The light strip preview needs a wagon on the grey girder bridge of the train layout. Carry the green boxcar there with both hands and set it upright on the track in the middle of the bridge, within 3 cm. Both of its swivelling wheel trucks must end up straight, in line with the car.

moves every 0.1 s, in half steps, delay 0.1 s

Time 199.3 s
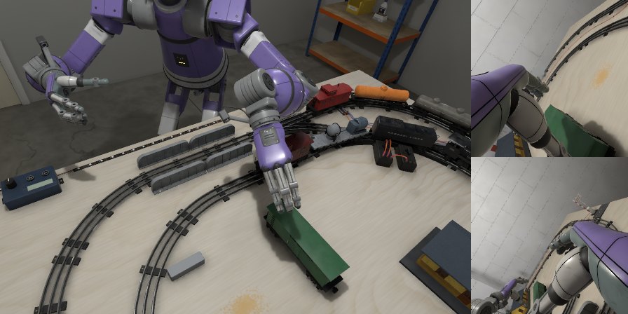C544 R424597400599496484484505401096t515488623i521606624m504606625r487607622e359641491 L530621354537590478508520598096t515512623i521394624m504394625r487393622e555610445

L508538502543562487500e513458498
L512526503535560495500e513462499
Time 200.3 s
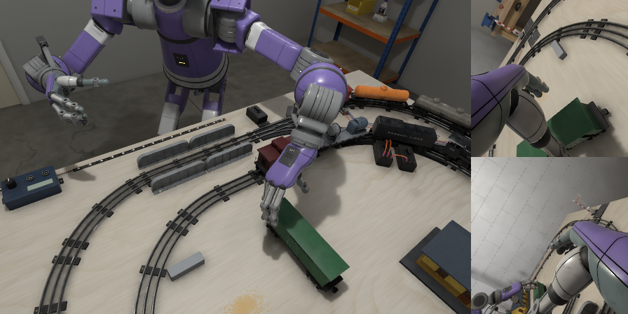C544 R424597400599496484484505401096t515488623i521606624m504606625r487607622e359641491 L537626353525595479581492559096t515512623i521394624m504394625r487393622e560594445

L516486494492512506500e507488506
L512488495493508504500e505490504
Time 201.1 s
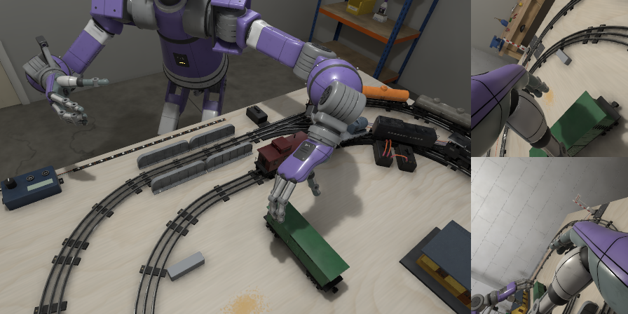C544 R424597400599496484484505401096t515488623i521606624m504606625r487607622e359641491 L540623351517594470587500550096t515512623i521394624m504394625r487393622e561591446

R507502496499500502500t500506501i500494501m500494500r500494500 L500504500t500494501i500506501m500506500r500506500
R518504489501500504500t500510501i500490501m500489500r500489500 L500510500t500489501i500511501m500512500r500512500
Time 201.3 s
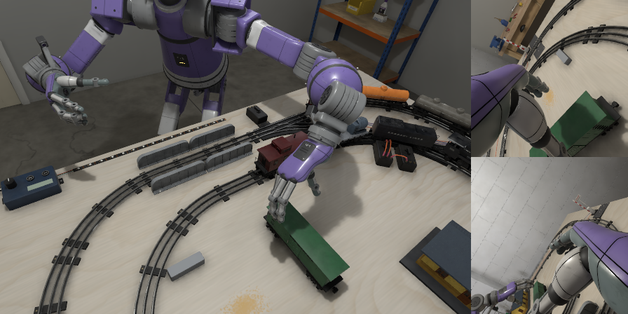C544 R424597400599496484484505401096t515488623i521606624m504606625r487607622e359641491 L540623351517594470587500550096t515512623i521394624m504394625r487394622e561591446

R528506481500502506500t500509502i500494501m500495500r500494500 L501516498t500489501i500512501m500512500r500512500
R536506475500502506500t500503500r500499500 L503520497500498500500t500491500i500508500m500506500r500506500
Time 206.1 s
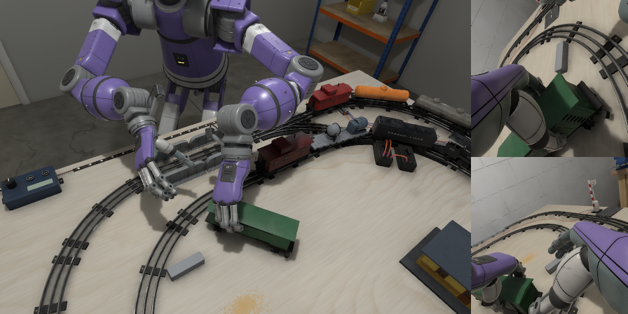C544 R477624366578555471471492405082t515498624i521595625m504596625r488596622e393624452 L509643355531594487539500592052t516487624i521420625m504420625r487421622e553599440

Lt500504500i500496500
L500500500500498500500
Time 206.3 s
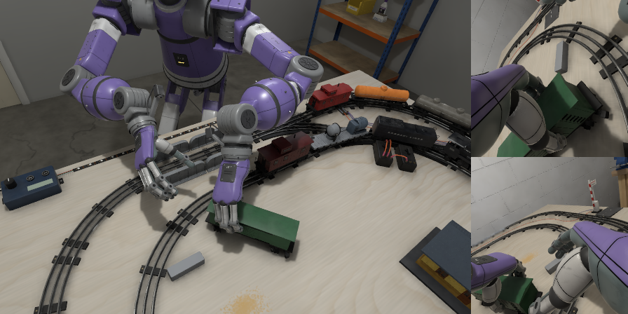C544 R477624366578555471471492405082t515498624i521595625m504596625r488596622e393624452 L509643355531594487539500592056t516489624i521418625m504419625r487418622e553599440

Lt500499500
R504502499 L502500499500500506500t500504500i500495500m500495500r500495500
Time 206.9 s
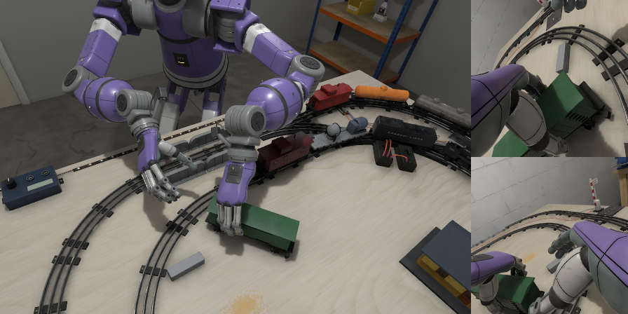C544 R481627365578556472471492405082t515498624i521595625m504596625r488596622e398624451 L511643354519598491539501592069t515495624i521411625m504411625r487411622e556599442

R534520489 L527500491510502538500
R535522487 L527498491510500536500
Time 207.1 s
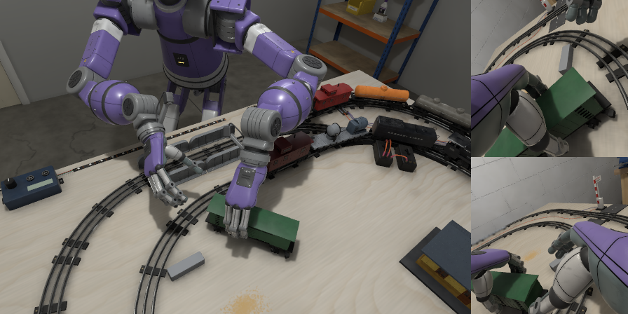C544 R484629363578556471471491405082t515498624i521595625m504596625r488596622e401624450 L514643353505600495540503592069t515495624i521411625m504411625r487410622e557600443

R535522487e528486489 L526500491510500536500
R534520489e521476485 L526502491510502536500
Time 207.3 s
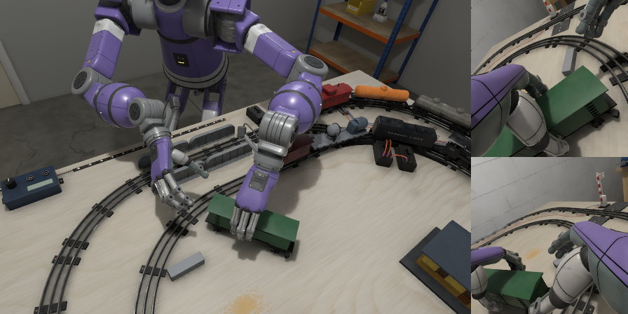C544 R488631362578556472471491405082t515498624i521595625m504596625r488596622e405623449 L516643352492600498539505592069t515495624i521411625m504411625r487410622e557600444

R528516489e518476489 L526504491509502534500
R523514492e517482490 L521502492508502529500
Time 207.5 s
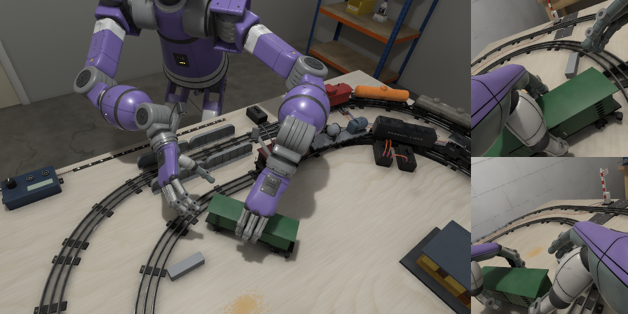C544 R492633361578556471471491405082t515498624i521595625m504596625r488596622e407620448 L518643351479598502539507592069t515495624i521411625m504411625r487410622e556602443

R516510494e512486493 L514502494506500523500
R507506496 L507502498504500514500
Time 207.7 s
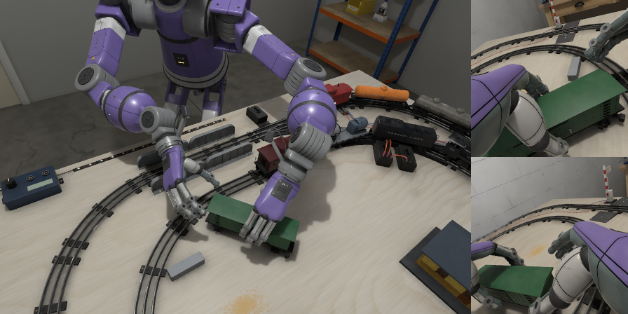C544 R494635360578556471471491405082t515498624i521595625m504596625r488596622e408619447 L520643351469595505539508592069t515495624i521411625m504411625r487410622e555603442

R502500499 L502498499501500504500
R500500500500498500500
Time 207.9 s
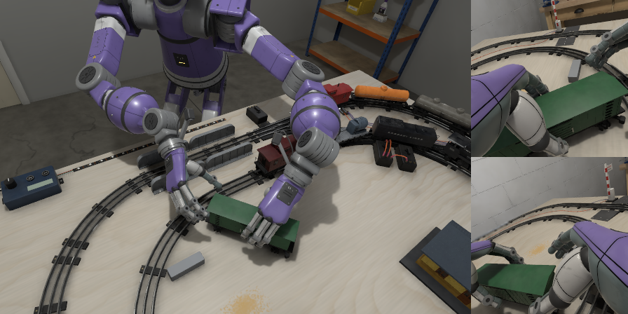C544 R495635360578556471471491405082t515498624i521595625m504596625r488596622e408618447 L521643350465594506539509592069t515495624i521411625m504411625r487410622e555603442

L500500500
hold
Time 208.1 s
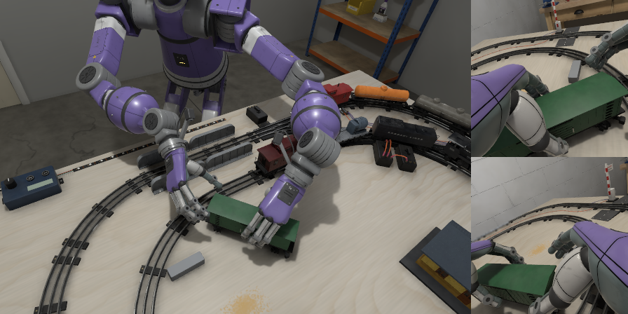C544 R495635360578556472472491404082t515498624i521595625m504596625r488596622e408618447 L520643350465594506539509592069t515495624i521411625m504411625r487410622e555603442

Rt500501500i500499500
R504502499500502500500t500505500i500495500m500495500r500495500
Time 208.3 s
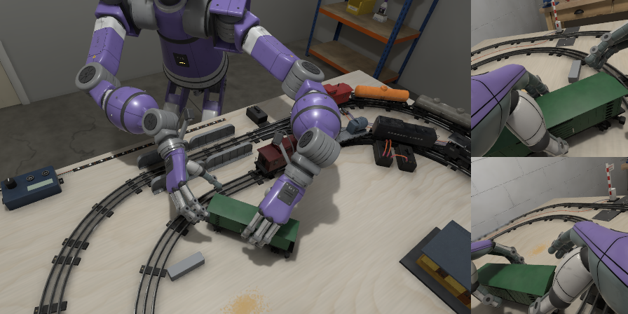C544 R495635360578556472472491404082t515498624i521595625m504596625r488596622e408618447 L520643350465594506539509592069t515495624i521411625m504411625r487410622e555603442

R513506498e513494498
R521512493500502500500t500505500i500495500m500495500r500495500e520488495 L502500501
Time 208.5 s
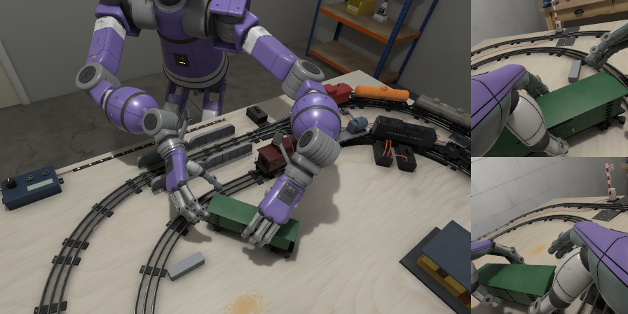C544 R495635360578556471471491405077t515501624i521593625m504593625r488594622e410618447 L520643350465594506539509592069t515495624i521411625m504411625r487410622e555603442

R523518492500502500500t500505500m500499500e524486495
R521524493500502500500t500512500i500493500m500497500e524490496 L500502500500502500500
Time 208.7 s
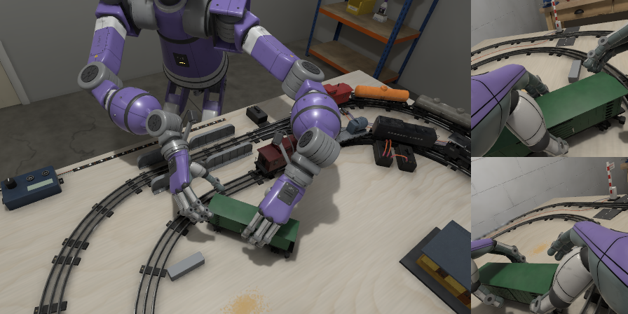C544 R498637359578556471471491405072t515504624i521590625m504590625r488591622e412616446 L521643350465594506539509592069t515495624i521411625m504411625r487410622e555603442

R516524494t500501500i500499500m500499500e523494500 Lt500499500i500501500m500501500
R512522495t500503500i500495500m500495500r500495500e518498501 Lt500495500i500505500m500505500r500505500
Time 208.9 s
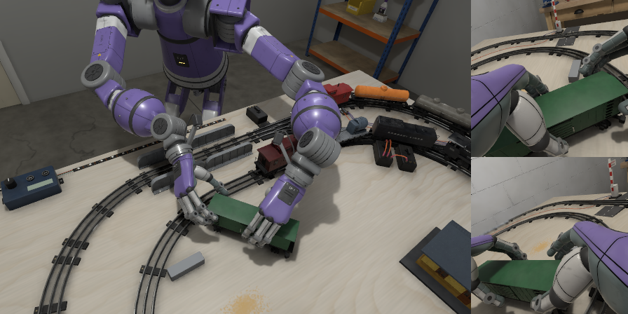C544 R500640358578556471470491405063t515510624i521587625m504589625r488590622e415615446 L521643350465594506539509591069t515495624i521411625m504411625r487410622e555603442

R507516498t500504500i500495500m500495500e511496499
R502510499t500504500i500495500m500495500r500495500e504496499 L500502500t499495500i500505500m500505500r500505500
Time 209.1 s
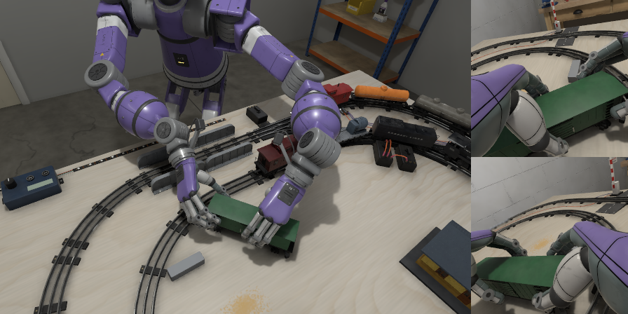C544 R501642358578556471470491405063t515509624i521585625m504587625r488588622e416615446 L521643350465594506539509591064t516493624i521414625m504413625r487412622e555603442

Rt500504500i500495500m500495500r500495500 Lt499495500i500505500m500505500r500505500
Rt500503500i500495500m500495500r500495500 Li500505500m500505500r500505500
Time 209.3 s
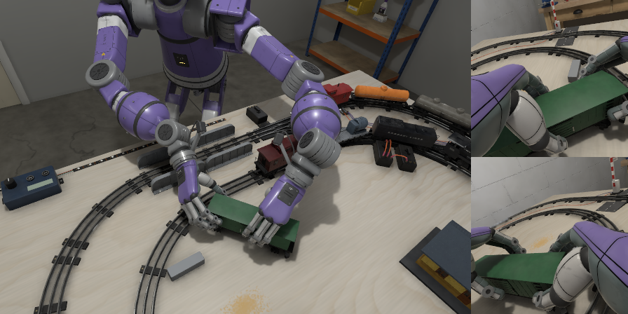C544 R501643357578556470470491405056t515513624i521582625m504584625r488585622e416615446 L521643350465594506540509591059t515490624i521417625m504416625r487415622e555603442

Rt500503500i500495500m500495500r500495500 Lt500496500i500505500m500505500r500505500
Rt500499500i500499500m500495500r500495500 Lt500496500i500505500m500505500r500505500
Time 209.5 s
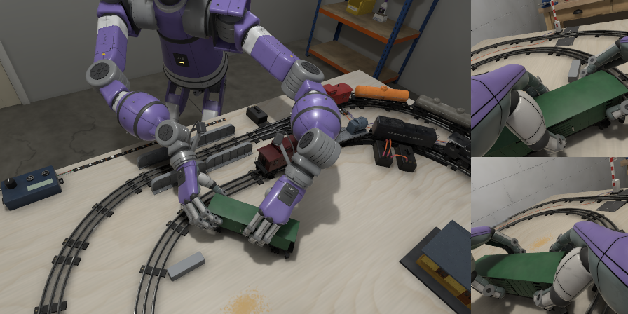C544 R501643357577556470470491405052t515513624i521579625m504581625r488582622e416615446 L521643350465594506539509591053t515488624i521420625m504419625r487419622e555603442

Ri500501500m500495500r500495500 Lt500496500i500501500m500505500r500505500
Rm500495500r500495500 Lt500501500m500505500r500505500
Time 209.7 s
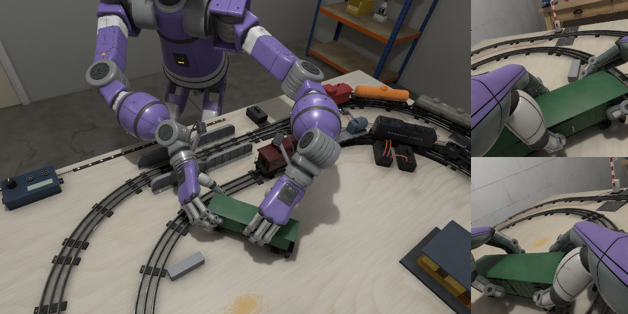C544 R501643358577556470470491405051t515513625i521579625m504578625r488579622e416615446 L521643350465594506539509591050t515487624i521421625m504422625r487422622e555603442

Rm500495500r500495500 Lt500495500i500503500m500501500r500505500
Rt500507500i500496500m500499500r500496500 Lt501484498i499509499m500503499
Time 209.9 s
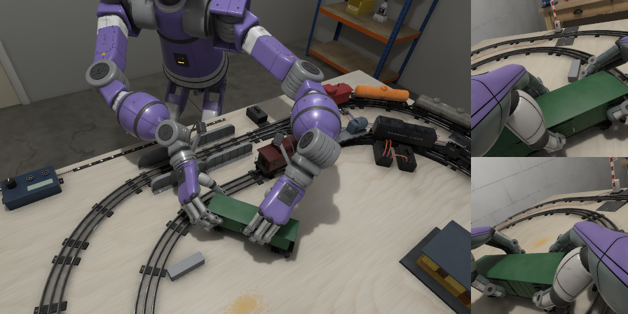C544 R501643358577556470470491405051t515512624i521580625m504576626r488576622e416615446 L521643350465594506540509591050t515488624i521421625m504423625r487424622e555603442

Rt501518498i500490499m500497499 Lt502473495i499514498m500505498r500503499
Rt502528495i500485498m500495498r500496499 Lt502472494m500506498r500504499
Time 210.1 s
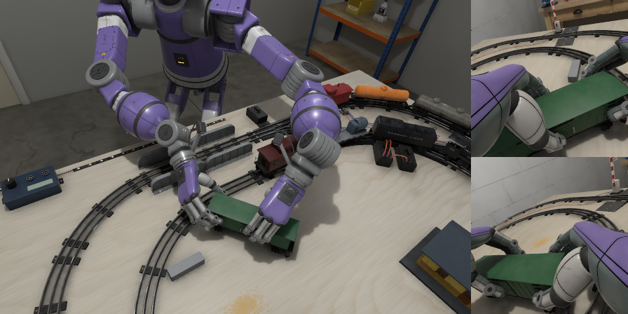C544 R501643358577556470470491405050t515513625i521578625m504576626r488574622e416615446 L521643350465594506540509591048t515486624i521423625m504423625r487425622e555603442

Rm500493498 Lt502472494i500516497m500508498
Rt502527494i499484497m500490497r500495499
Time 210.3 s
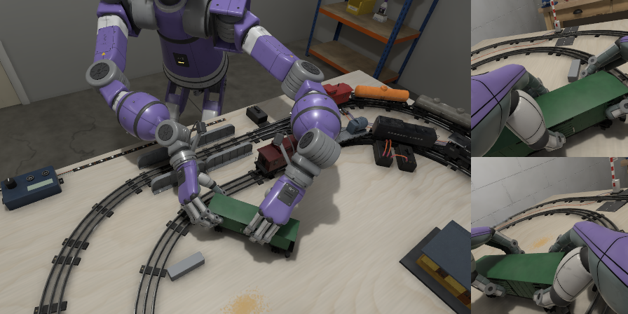C544 R501643357577556470470491405047t515515624i521577625m504576625r488574622e416615446 L521643350465594506540509591047t515485624i521423625m504423625r487425622e555603442

hold
R500494500t501527494 L500494500
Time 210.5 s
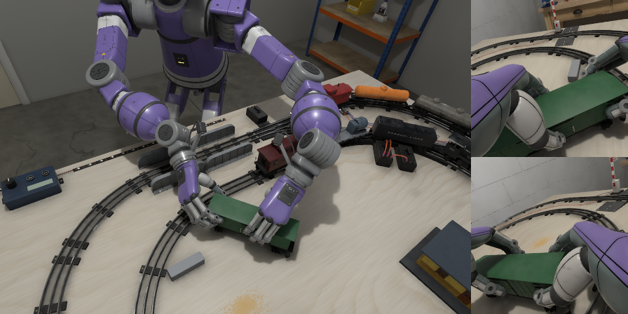C544 R501643358577556471470491405047t515515624i521577625m504576625r487574622e416615446 L521643350465594506540509591047t515485624i521423625m504424625r487425622e555603442

R498486499499500496500 L500482500499498496500
R496478499496500491500e487496496 L498470501496496493500
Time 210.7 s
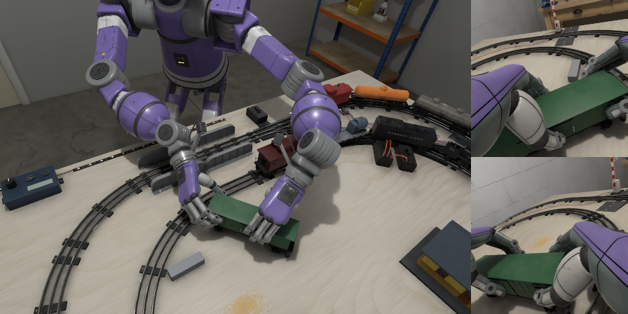C544 R501642358578556471470491405047t515515624i520577625m504576625r487574622e416615446 L521643350466594506540508591047t515485624i521423625m504424625r487425622e555603442

R495480503495498488500e484504499 L494466505495496490500
R502478507496494486500e499542518 L494468507495496488500
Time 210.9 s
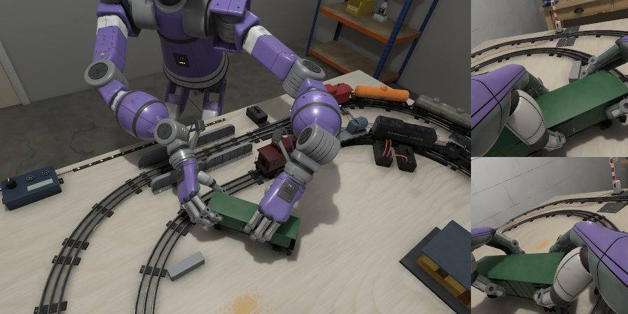C544 R501639357580552470470491405047t515515624i520577625m504576625r487574622e414615446 L520639351469595504538509592047t515485624i521423625m504424625r487425622e557601443

R491484508498492487500e505572533 L490470512496494486500
R475488516496486491500e469546520 L479474529497486489500
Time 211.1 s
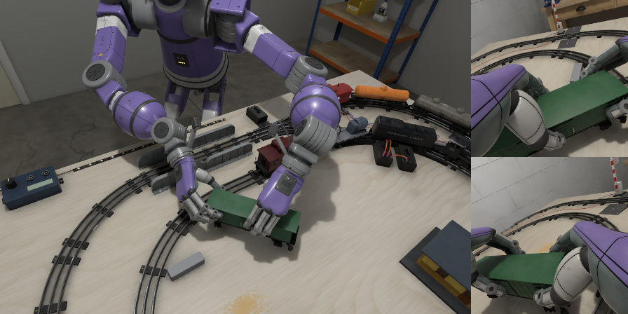C544 R501637358583548471472491404046t515515624i520577625m504576625r487574622e414622449 L520636351473596502537508592047t514485624i521424625m504424625r487425622e558599445

R464490525496480493500e433506501 L470480546498478493500e540478541
R464494529499478496500e427484494 L469488551497476497500
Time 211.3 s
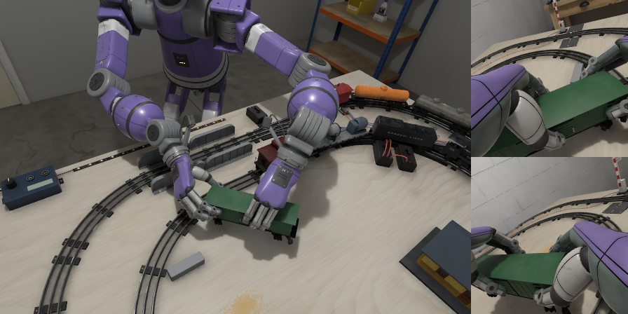C544 R499636359585546474476491403047t515515624i520577625m504576625r487574622e412624450 L519635354477597501534508594047t515485624i521423625m504424625r487425622e560598446

R469500527501480498500e439478495 L475496545500480500500
R478502519500484500500e456476496 L480500532501484502500
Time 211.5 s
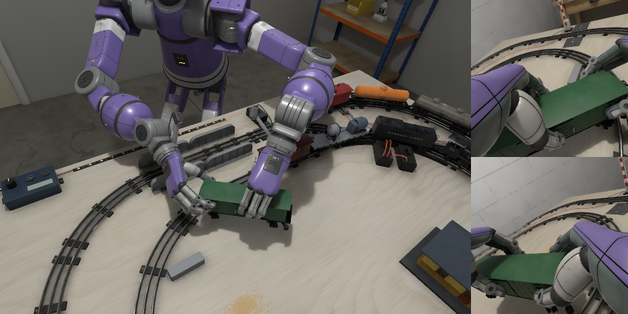C544 R495635363588544481483490402047t515515624i520577625m504575625r487574622e404622449 L515633359478598497526509596047t515485624i521423625m504424625r487425622e564596451

R484500512500488500500e470478496 L488498519501490502500
L495498511
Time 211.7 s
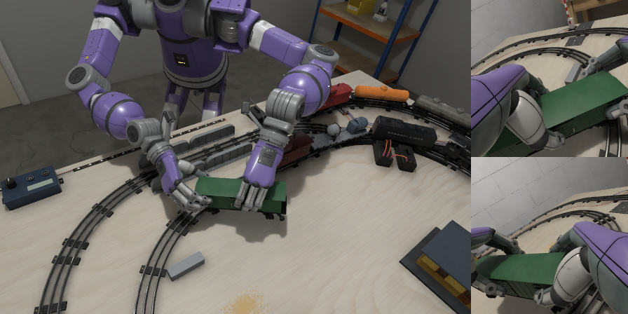C544 R492635366589544487491490401047t515515624i520577625m504575625r487574622e398619448 L513633363478597496519509598047t515485624i521423625m504424625r487425622e567595454

L499498504500498500500
hold
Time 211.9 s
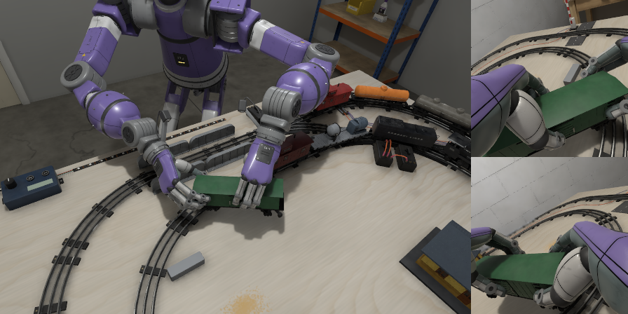C544 R492635366589544489492490401047t515515624i520577625m504575625r487574622e397618448 L512633364477597496518508598047t515485624i521423625m504424625r487425622e567595454

hold
hold
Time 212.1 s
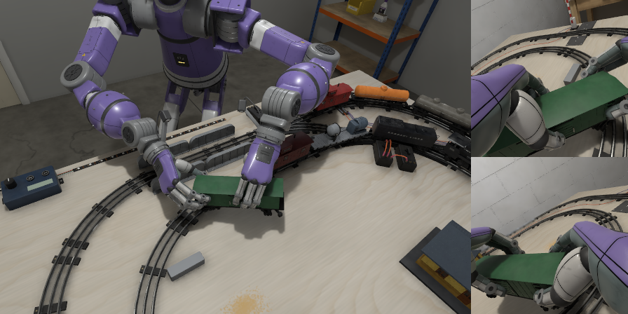C544 R492635366589544489492490401047t515515624i520577625m504575625r487574622e397618448 L512633364478597496517508598047t515485624i521423625m504424625r487425622e567595454

R500492500 L500490500
R500476500e501482502 L500476500e496500499
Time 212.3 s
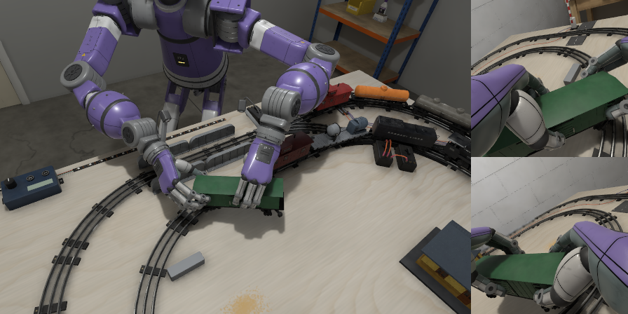C544 R492635366589544489492490401047t515515624i520577625m504575625r487574622e397618448 L512633364478597496517508598047t515485624i521423625m504424625r487425622e567595454

R498460499e505466506 L500458500498500499500e492494500
R498448499e507452506 L500446500e492482500
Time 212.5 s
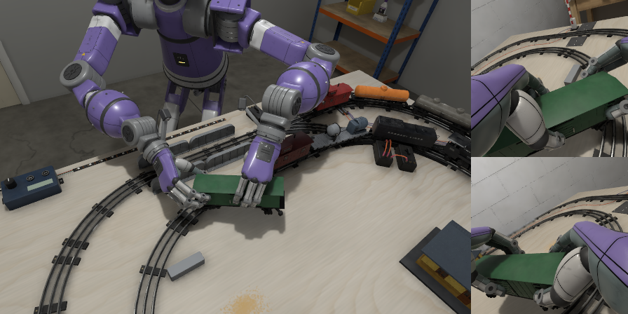C544 R492631366589544489492490401047t515515624i520576625m504575625r487574622e397614449 L512630364478597495517509598047t515485624i521423625m504424625r487425622e566595454

R500444500e505450504 L500442500e490476499
R500444500e505448504 L501444498e492472500
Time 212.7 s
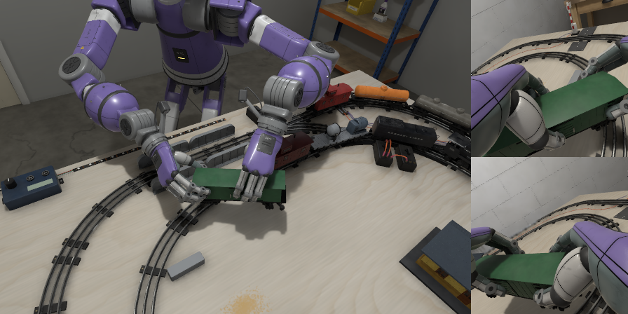C544 R492626366589544489492490401047t515515624i520576625m504575625r487574622e398609449 L512624364478597495518509598047t515485624i521423625m504424625r487425622e565592454

R500456500499500502500e505452506 L500454500e493472502
R500458500e505450506 L500456500498500499500e493472502
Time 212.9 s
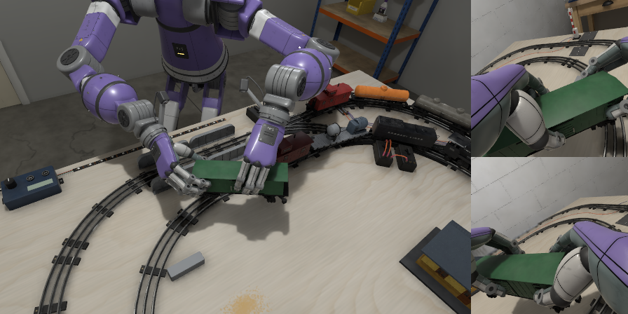C544 R492620366589544488492490401047t515515624i520577625m504575625r487574622e399603449 L512618364478597495518509598047t515485624i521423625m504424625r487425622e564589453

R500460500e507452506 L500458500t501472494r501504499e493472502
R500458500e506448508 L500456500e491470504
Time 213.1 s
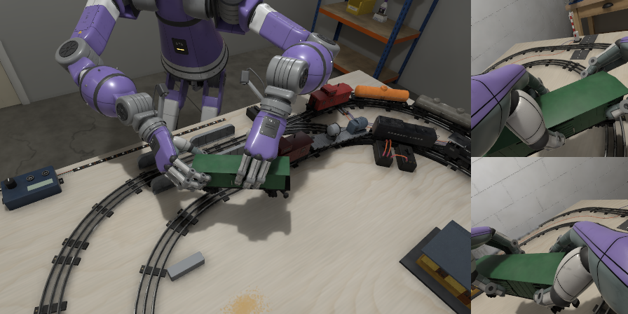C544 R492615366589544488492489401047t515515624i520577625m504575625r487574622e399598450 L512613364478597495518509598047t515485624i521423625m504424625r487425622e563586454

R499462502e508446509 L500460500e491470504
R499462502e510444509 L500462500e489470503
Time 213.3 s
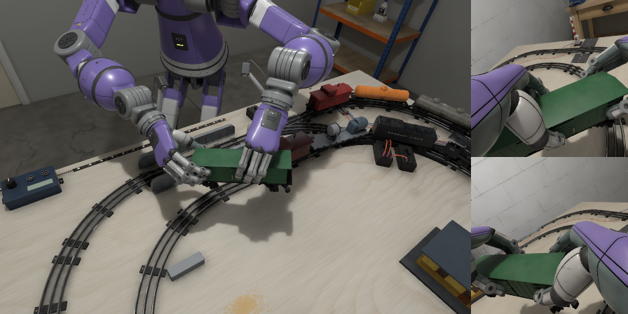C544 R492611366589544488492489401047t515515624i520577625m504575625r487574622e400592451 L512609364478597494518510598047t515485624i521423625m504424625r488425622e562583454

R500464500e512438510 L502462501e486472504
R500476500e516438511 L502474501e484478506
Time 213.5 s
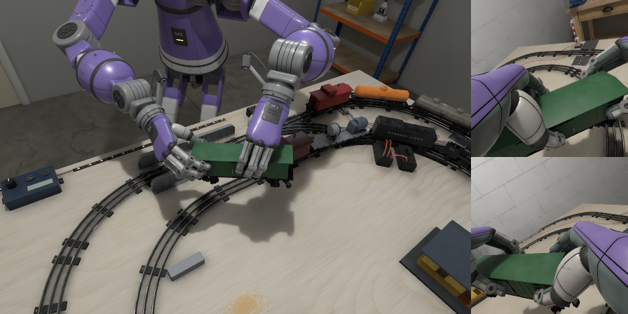C544 R492606366589544488492489401047t515515624i520577625m504575625r487574622e401586452 L512604364478597494518510598047t515485624i521423625m504424625r488425622e561580454

R500494500502500499500e518448509 L500492500502498501500e484488506
R498506499e511474505 L500504500e487502502
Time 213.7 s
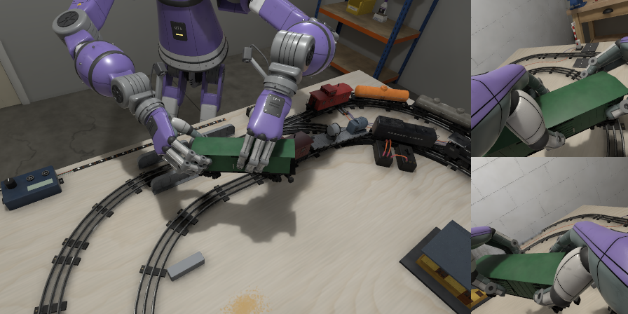C544 R492604366589544488492489401047t515515624i520577625m504575625r487574622e403580453 L512602364478597495518509598047t515485624i521423625m504424625r488425622e559578455

Re502498501 L499508502501500498500
L500500500
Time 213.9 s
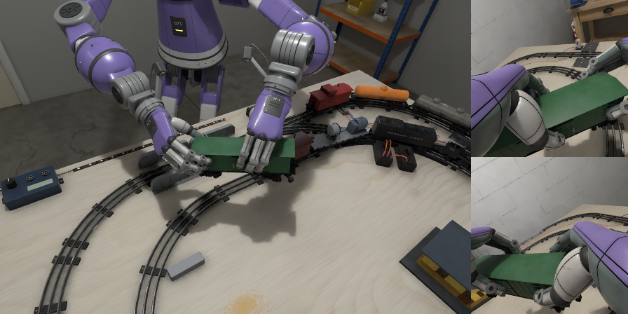C544 R492605366589543489492490401047t515515624i520577625m504575625r487574622e404579453 L512603364478597496517508598047t515485624i521424625m504424625r488425622e558578455

hold
hold
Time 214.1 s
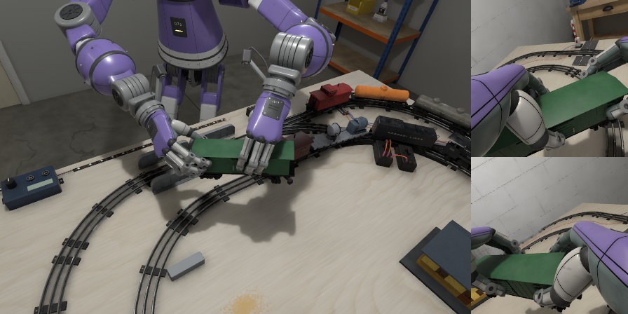C544 R492606366589544489492490401047t515515624i520577625m504575625r487574622e404580453 L512604364478598496517508598047t515485624i521423625m504424625r488425622e558579455

L500496500500500500500
hold
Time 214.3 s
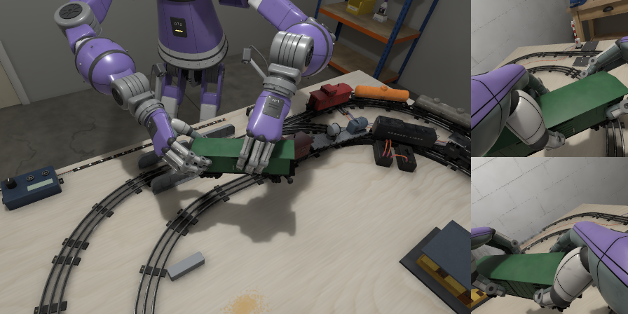C544 R492605366589544489492490401047t515515624i520576625m504575625r487574622e404580453 L512603364478598496517508598047t515485624i521423625m504424625r488425622e558579455

Re498494499
Re497480495
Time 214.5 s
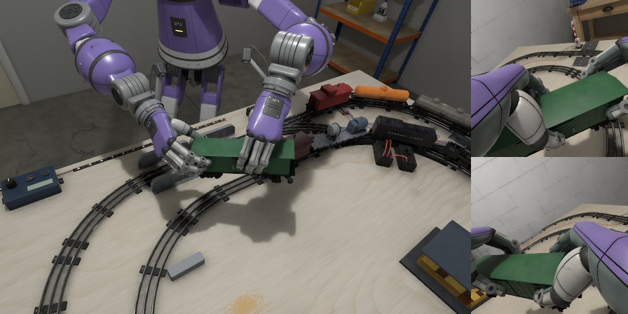C544 R492605366589544489492490401047t515515624i520577625m504575625r487574622e404580453 L512603364478598496517508598047t515485624i521423625m504424625r488425622e558579455

Re498470493
Re498470493
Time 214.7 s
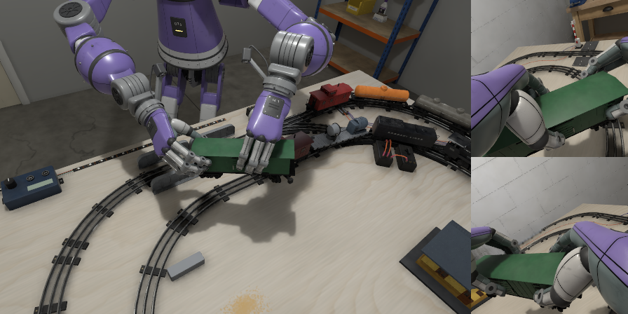C544 R492605366589544489492490401047t515515624i520577625m504575625r487574622e404576452 L512603364478598496517508598047t515485624i521423625m504424625r488425622e558579455

Re500474494
R499500502e499482496
